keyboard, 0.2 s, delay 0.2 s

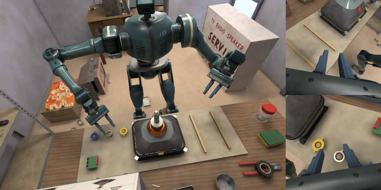R -243 682 360, 49 75 -45, -68 1 -73, 47. L 282 596 486, -56 71 -43, -61 0 79, 26. Base. Camera 760, -7 76 65, 100 9 0

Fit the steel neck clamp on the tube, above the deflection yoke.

R> a1 f1
